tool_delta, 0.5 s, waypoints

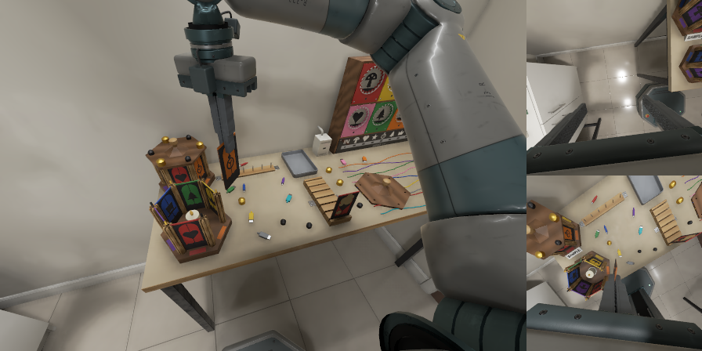R -77 223 344, 1 100 0, 91 0 -41, 1. L -625 232 157, 0 100 0, 96 0 28, 128. Base. Head -16 42. Camera 528, 0 67 74, 100 0 0

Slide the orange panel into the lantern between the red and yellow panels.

R439463511500500479499 L500500500500500500500 B500500500
